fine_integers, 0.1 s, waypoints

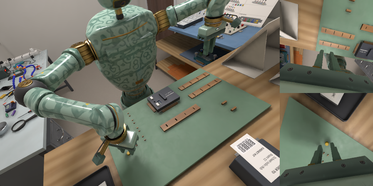R 568 -263 49, -1 0 -100, -71 -70 1, 27. L 431 275 179, 0 -1 -100, -1 -100 1, 20. Base. Camera 822 -239 533, -69 23 -68, 48 86 -20
56751,-26342,4910,28931,-12111,-120,2667,43134,27515,17871,31317,-185,59,1973,0,0,0

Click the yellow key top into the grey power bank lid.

56772,-26368,4894,28948,-12069,-89,2667,43169,27903,17914,31417,17,44,1973,31,-10,2
